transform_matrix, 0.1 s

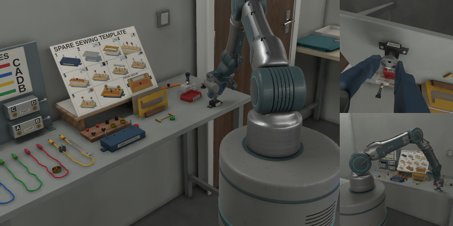R 722 -290 59, 52 5 -85, -10 100 0, 38. Camera -683 747 832, 78 -45 -44, -52 -86 -4
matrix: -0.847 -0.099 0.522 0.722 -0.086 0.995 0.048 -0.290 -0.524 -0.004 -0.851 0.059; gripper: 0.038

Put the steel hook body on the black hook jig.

matrix: -0.847 -0.100 0.523 0.723 -0.087 0.995 0.050 -0.290 -0.525 -0.003 -0.851 0.057; gripper: 0.000
